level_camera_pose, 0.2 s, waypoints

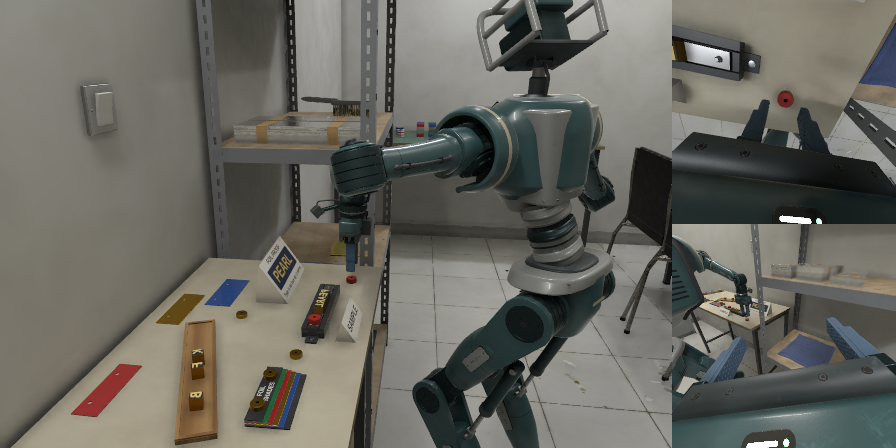R 484 248 1648, -91 7 -41, -42 -26 87, 110. L 35 482 1164, -1 100 0, 17 0 99, 40. Base. Camera 534, 0 31 95, 100 1 0
R621562662409507459458474587110 L509620541499600500517500599040 B500500500

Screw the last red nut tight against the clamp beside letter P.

L509621541499600500514500599040
